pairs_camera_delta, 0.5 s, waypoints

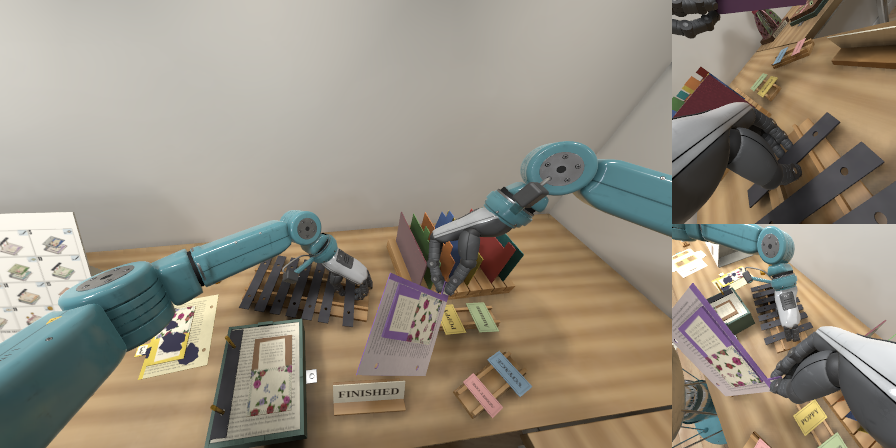R 184 103 397, -16 99 4, -61 -13 78, 0, tips 15 41 124, 22 53 125, 4 53 124. L 33 168 580, 2 73 69, -98 -10 14, 20, tips 15 -30 124, 21 -66 125, 4 -65 125. Base. Head -7 44. Camera 551, 0 -72 -69

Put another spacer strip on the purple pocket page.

R: position x=+0 y=+0 z=+0 thumb thumb_x=+1 thumb_y=+11 thumb_z=-4 index index_x=-1 index_y=-9 index_z=-4 middle middle_x=+0 middle_y=-2 middle_z=-1 | L: position x=-1 y=-23 z=-22 grip=-15 thumb thumb_x=+0 thumb_y=-6 thumb_z=-1 index index_x=+0 index_y=+3 index_z=+0 middle middle_x=+0 middle_y=+3 middle_z=-1 | base forward=+0 left=+0 turn_left=+0.0
